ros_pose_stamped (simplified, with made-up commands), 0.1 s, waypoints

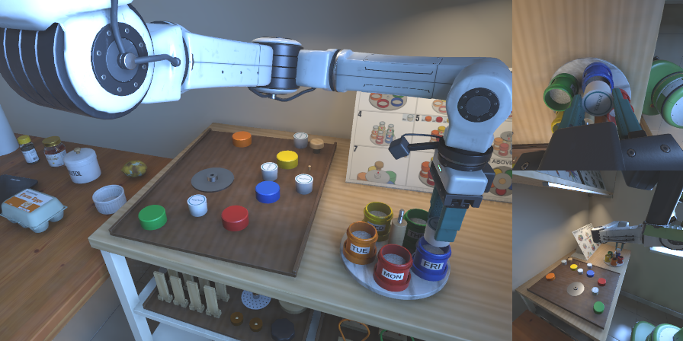R 578 -408 120, 0 0 -100, -99 -16 0, 41. Base. Camera 51 -287 531, 79 31 -54, 33 -94 -5
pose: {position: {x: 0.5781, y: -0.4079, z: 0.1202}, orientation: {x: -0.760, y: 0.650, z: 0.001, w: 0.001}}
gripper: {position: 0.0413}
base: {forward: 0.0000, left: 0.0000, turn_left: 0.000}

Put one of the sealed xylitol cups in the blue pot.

pose: {position: {x: 0.5780, y: -0.4070, z: 0.1189}, orientation: {x: -0.757, y: 0.654, z: -0.002, w: -0.001}}
gripper: {position: 0.0356}
base: {forward: -0.0004, left: 0.0000, turn_left: 0.000}
